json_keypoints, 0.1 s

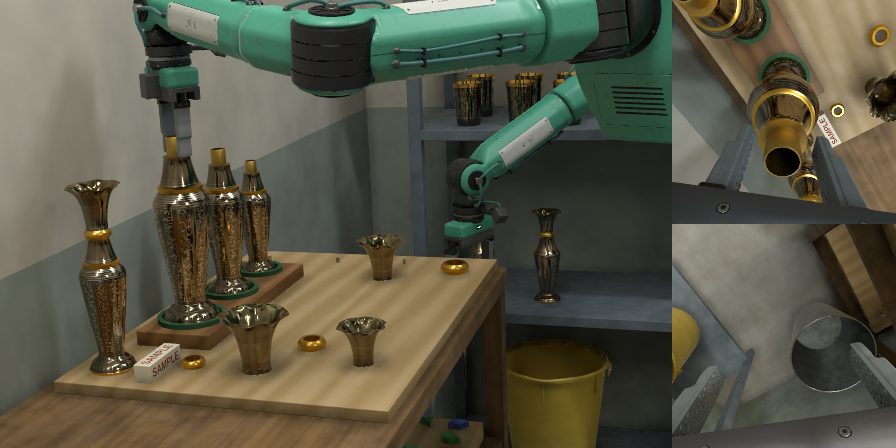R 561 -126 746, 0 0 -100, 0 100 0, 110. L 576 593 1137, 0 1 -100, -95 33 0, 51. Base. Camera -692 1599 1394, 67 -71 -24, -74 -67 -6
{"right": {"points": [560.5, -126.7, 866.3, 560.8, -191.5, 746.1, 560.4, -61.5, 746.4]}, "left": {"points": [575.7, 592.3, 1257.2, 542.5, 605.0, 1137.2, 609.6, 582.0, 1137.2]}, "base": [0.0, 0.0, 0.000]}

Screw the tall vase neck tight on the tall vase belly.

{"right": {"points": [560.7, -126.7, 866.2, 561.0, -191.5, 746.1, 560.6, -61.5, 746.4]}, "left": {"points": [576.1, 592.6, 1256.7, 541.1, 589.4, 1136.6, 611.6, 597.9, 1136.8]}, "base": [0.0, -0.2, 0.000]}
